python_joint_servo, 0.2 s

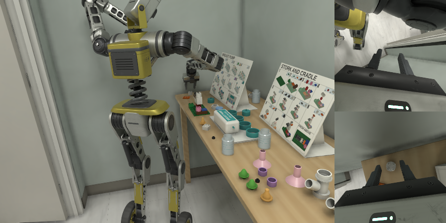R joints 58 25 -74 74 -128 58 21, 577 -85 56, 39 22 -89, 48 -88 -1, 52. L joints 159 27 -136 138 -25 87 -116, 156 204 352, -49 38 -78, 9 92 39, 46. Torso joints 456. Base. Camera -1096 -612 552, 86 37 -36, 37 -93 -9
right.servo_j([1.004, 0.429, -1.290, 1.296, -2.232, 1.011, 0.375])
right.gripper.move(0.052)
left.servo_j([2.769, 0.467, -2.369, 2.416, -0.433, 1.521, -2.024])
left.gripper.move(0.046)
torso.move(0.456)
base.move(0.000, 0.000, 0.000)

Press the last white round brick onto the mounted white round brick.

right.servo_j([0.984, 0.413, -1.302, 1.265, -2.255, 0.980, 0.375])
